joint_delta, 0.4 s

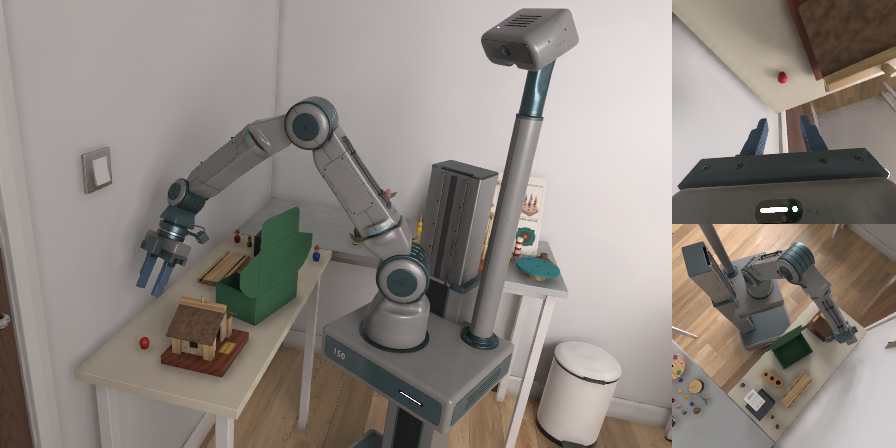R joints 58 32 -2 101 43 43 -96, 433 -432 155, 49 5 -87, -10 100 1, 46. Torso joints 483. Base. Camera 953 546 758, -71 -60 -37, -67 74 9

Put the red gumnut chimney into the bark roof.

R532634555409459549328500 B500500500
